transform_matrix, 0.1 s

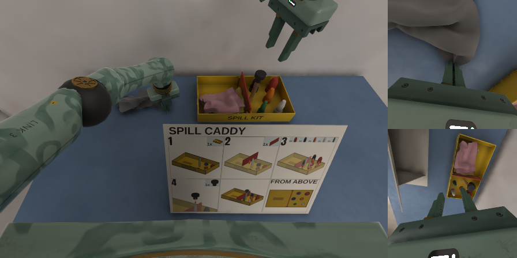R 493 -199 350, 13 0 -99, 90 42 11, 39. L 593 118 14, 7 4 -100, 40 -92 -1, 2. Base. Head 0 57. Camera 109 0 596, 54 0 -84, 0 -100 0
right matrix: -0.418 0.900 0.126 0.493 0.907 0.422 -0.004 -0.199 -0.056 0.112 -0.992 0.350; gripper: 0.039
left matrix: 0.913 0.403 0.070 0.593 0.401 -0.915 0.040 0.118 0.080 -0.009 -0.997 0.014; gripper: 0.002
base: 0.000 0.000 0.000
head: -0.001 0.998

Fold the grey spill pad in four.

right matrix: -0.418 0.900 0.125 0.493 0.907 0.422 -0.004 -0.199 -0.056 0.112 -0.992 0.350
left matrix: 0.913 0.402 0.068 0.592 0.400 -0.915 0.044 0.118 0.079 -0.013 -0.997 0.011
